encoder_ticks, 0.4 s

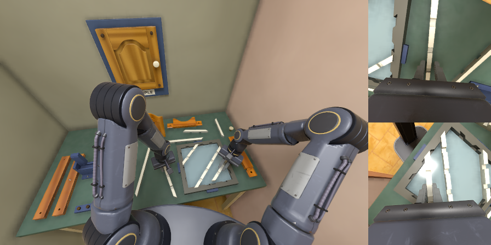R joints 11 44 9 106 -14 46 40, 391 -160 64, -27 28 -92, 52 84 11, 13. L joints -29 45 -24 124 -11 17 51, 360 146 49, 0 1 -100, -49 87 0, 23. Torso joints 576. Base. Camera 52 8 769, 67 7 -74, 11 -99 0
2178,2551,2146,3256,1890,2573,2502,13,1723,2559,1773,3462,1923,2244,2623,23,576,0,0,2048

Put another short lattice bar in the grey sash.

2180,2578,2142,3253,1871,2562,2475,0,1723,2559,1773,3463,1923,2244,2623,23,576,0,0,2048
